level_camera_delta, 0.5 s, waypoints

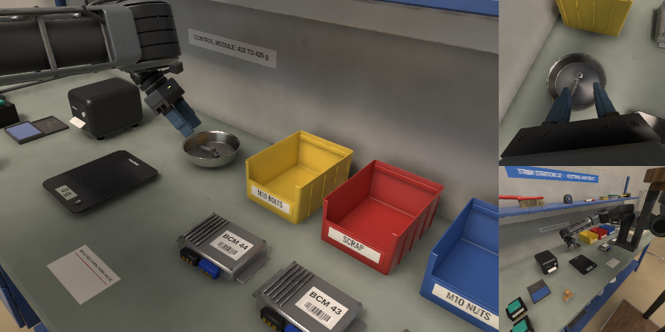R -145 449 904, 62 77 -17, -25 -2 -97, 42. Camera 542, 0 53 85, 100 0 0

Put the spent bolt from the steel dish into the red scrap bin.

R502508507502504499500
